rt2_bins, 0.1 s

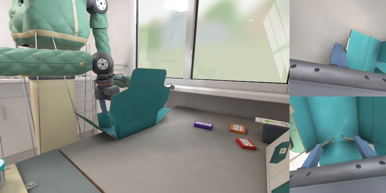R 582 -10 827, 0 18 -98, 100 0 0, 83. L 621 355 770, 44 -17 -88, -4 -98 17, 0. Base. Camera 1058 -353 1004, -64 75 -17, 76 65 2

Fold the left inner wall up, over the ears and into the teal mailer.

0 127 128 128 128 128 128 60 128 123 138 124 126 128 255 128 128 128
